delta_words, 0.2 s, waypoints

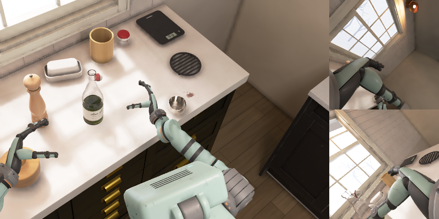R 22 1158 958, -95 -3 30, 30 0 95, 81, tips 13 -26 94, 18 104 95, 3 106 94. L -182 847 540, 91 -7 40, 41 4 -91, 81, tips 13 10 103, 18 -89 104, 3 -89 105. Camera 1376, 10 79 61, 99 -12 0

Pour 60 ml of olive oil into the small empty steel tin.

R left 21 down 44 away 8 ccw 5 tipright 1t500502501i500499500m500500500 L right 0 tipaway 0
